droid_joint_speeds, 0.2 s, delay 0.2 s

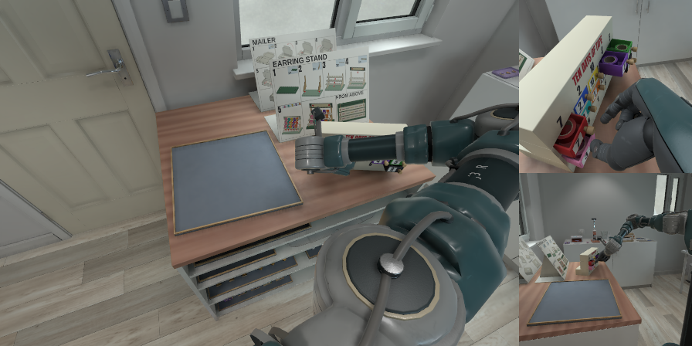R joints 81 107 -110 122 -147 96 3, 257 -604 924, 39 -52 -76, -80 -60 0, 13, tips 15 27 124, 15 67 126, 6 44 74, -10 40 66, -22 40 59. Torso joints 701. Base. Head -50 48. Camera 101 -66 1421, 43 -51 -74, -77 -64 0

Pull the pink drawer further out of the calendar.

[0.06, -0.07, -0.24, -0.03, -0.07, -0.05, 0.16, 0.87, 0.000, 0.000, 0.000, 0.000, 0.000, 0.000, 0.000, 0.000, 0.000, 0.000, 0.000, 0.000, 0.000, 0.000, 0.000, 0.005, 0.000, 0.000, 0.00, 0.00, 0.00]
